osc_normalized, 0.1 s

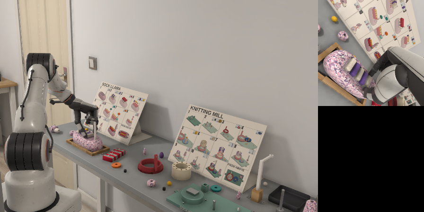R 712 216 905, -17 -38 -91, 93 -37 -2, 23, tips 21 35 177, 22 93 178, 10 64 89, -14 61 80, -31 60 72. Base. Camera -669 -732 1552, 89 36 -29, 39 -92 3

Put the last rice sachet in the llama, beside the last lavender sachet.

[0.000, 0.000, 0.000, 0.000, 0.000, 0.000, 0.65, 0.000, -0.006, 0.000, -0.001, 0.007, 0.001, 0.000, 0.000, 0.000, 0.000, 0.000, 0.000, 0.000, 0.000, 0.000, 0.000, 0.000, 0.000]
